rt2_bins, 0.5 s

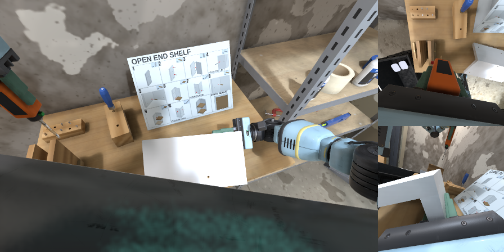R 447 -34 112, -26 96 1, 81 22 55, 18. L 296 401 377, 1 1 -100, 26 -97 -1, 42. Base. Head 9 53. Camera 97 11 626, 59 9 -80, 15 -99 0

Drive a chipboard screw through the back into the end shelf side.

0 110 123 139 149 58 122 255 94 202 132 128 129 174 181 128 128 128 128 128
